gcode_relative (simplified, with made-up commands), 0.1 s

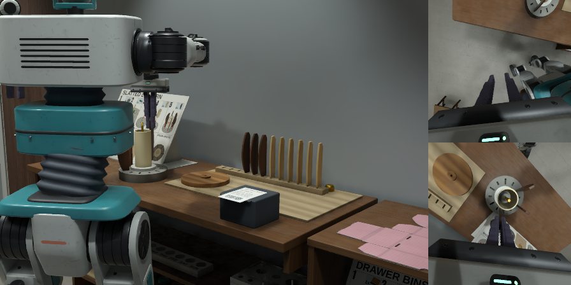R 582 -52 175, -1 0 -100, 2 100 0, 5. L 300 300 308, 0 0 -100, -26 -97 0, 30. Base. Camera -1257 -539 482, 97 14 -19, 14 -99 0

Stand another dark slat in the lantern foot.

T1 G91 G1 X0.4 Y5.2 Z-2.1 A-0.1 B-0.1 C1.4 S0.2
